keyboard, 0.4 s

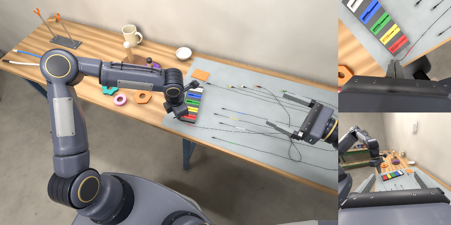R 307 520 301, -76 14 63, 63 -2 77, 110. L -12 685 383, 5 100 2, 45 0 -89, 2. Camera 744, -6 86 50, 100 7 0

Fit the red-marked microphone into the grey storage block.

L> a5 r1 s1 e26 z2
